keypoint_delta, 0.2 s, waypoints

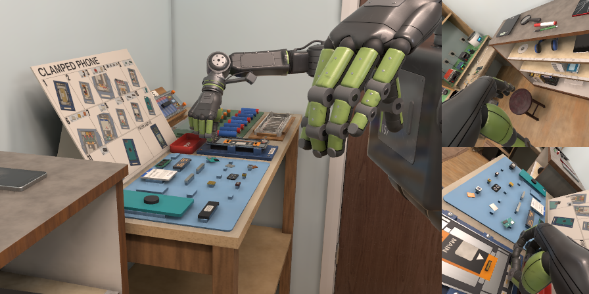R -26 361 1227, 0 100 -1, -33 -1 -94, 0, tips 17 40 105, 21 50 106, 6 44 66, -10 41 59, -22 41 54. L 128 111 428, 0 100 0, 81 1 59, 96, tips 15 12 123, 21 -106 124, 4 -106 125, -13 -107 122, -28 -104 102. Base. Camera 388, 0 29 96, 100 -1 0

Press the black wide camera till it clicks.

R501499500501499501501499501t501507497i500494497m500500498r500501498l500501498 L499500501500500499500500499 B500500500
